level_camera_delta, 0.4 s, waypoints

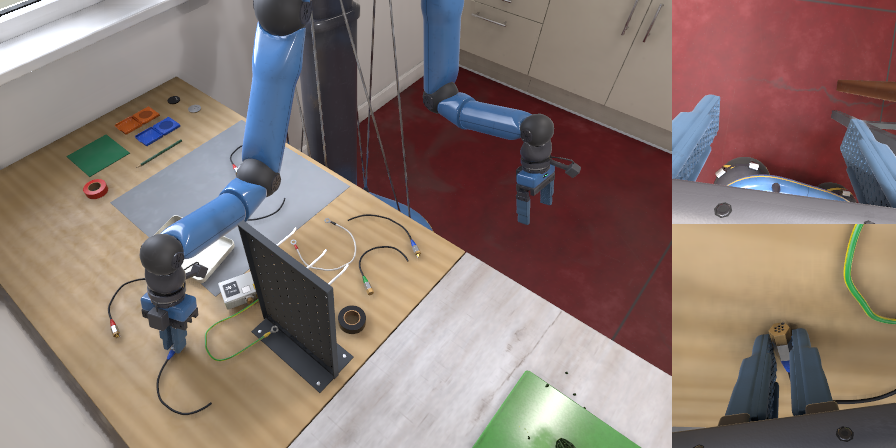R -358 922 480, -10 95 -29, 94 0 -33, 15. L 486 971 871, 17 95 -26, -74 -5 -67, 94. Base. Camera 1700, -2 76 65, 100 3 0

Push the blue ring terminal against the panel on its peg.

R501493501500498502515 B500500500
